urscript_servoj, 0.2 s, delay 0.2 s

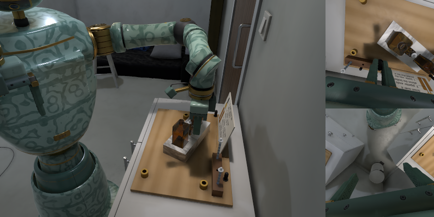R joints 137 37 -94 115 -95 115 -140, 390 -132 313, 0 0 -100, 0 100 0, 110. L joints 111 53 -98 96 129 -107 116, 536 297 151, 1 -1 -100, -63 78 -1, 10. Torso joints 253. Base. Camera 881 -142 600, -62 54 -56, 66 76 0
servoj([2.3959, 0.6480, -1.6390, 2.0101, -1.6543, 2.0125, -2.4443]) # right
rq_move(0) # right
servoj([1.9338, 0.9188, -1.7080, 1.6704, 2.2602, -1.8680, 2.0194]) # left
rq_move(231) # left
set_torso([0.253])
set_base([0.000, 0.000, 0.0000])

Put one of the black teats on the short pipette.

servoj([2.3963, 0.6481, -1.6397, 2.0095, -1.6551, 2.0127, -2.4453]) # right
servoj([1.9753, 1.2060, -1.7233, 1.9308, 2.2778, -1.9212, 2.0219]) # left
rq_move(255) # left
set_base([0.000, 0.000, -0.0001])
